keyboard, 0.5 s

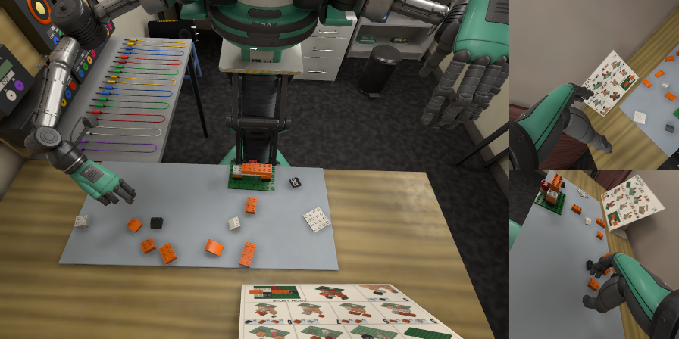R -365 634 304, -1 100 0, 89 1 -46, 44, tips 15 17 124, 23 76 125, 7 76 125, -10 40 66, -21 39 59. L 288 253 308, 0 100 0, 28 0 96, 96, tips 15 12 123, 21 -106 124, 4 -106 125, -13 -107 122, -28 -104 102. Base. Camera 739, 2 85 53, 100 -3 0

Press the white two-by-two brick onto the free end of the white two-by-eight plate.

R> a62 f4 s20 e21
